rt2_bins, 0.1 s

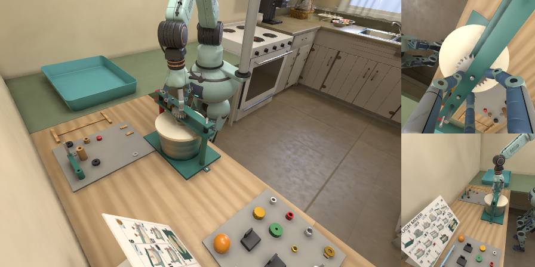R 404 280 234, -10 3 -99, 99 2 -10, 48, tips 0 -16 152, 31 25 148, -32 25 147. Base. Camera 828 817 661, -55 -53 -64, -74 67 7

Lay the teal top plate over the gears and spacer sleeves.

0 128 128 128 127 129 128 193 128 116 135 129 136 129 126 136 130 128 128 128
